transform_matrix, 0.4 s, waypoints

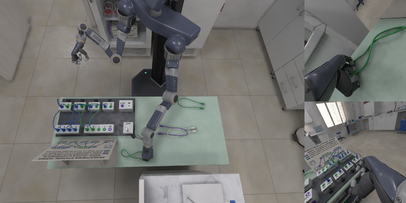R 504 -234 1000, 20 74 -64, 97 -26 0, 17, tips 17 25 106, 17 69 108, 6 44 74, -10 40 66, -21 39 59. L 624 503 740, -9 15 -98, -84 -54 0, 0, tips 17 -35 104, 22 -57 107, 7 -43 71, -10 -40 63, -21 -39 57. Base. Camera 676 531 1963, -29 -21 -93, -68 73 4
right matrix: 0.166 0.965 0.202 0.504 0.623 -0.261 0.738 -0.234 0.765 0.003 -0.644 1.000; gripper: 0.017; thumb: 0.017 0.025 0.106; index: 0.017 0.069 0.108; middle: 0.006 0.044 0.074; ring: -0.010 0.040 0.066; little: -0.021 0.039 0.059
left matrix: 0.527 -0.845 -0.094 0.624 -0.832 -0.535 0.146 0.503 -0.174 0.002 -0.985 0.740; gripper: 0.000; thumb: 0.017 -0.035 0.104; index: 0.022 -0.057 0.107; middle: 0.007 -0.043 0.071; ring: -0.010 -0.040 0.063; little: -0.021 -0.039 0.057
base: 0.000 0.000 0.000

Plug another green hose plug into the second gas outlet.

right thumb: 0.017 0.024 0.106
left matrix: 0.527 -0.845 -0.094 0.624 -0.832 -0.535 0.146 0.504 -0.174 0.001 -0.985 0.758; thumb: 0.020 -0.048 0.098; index: 0.021 -0.042 0.099; middle: 0.007 -0.043 0.067; ring: -0.010 -0.040 0.059; little: -0.021 -0.040 0.053
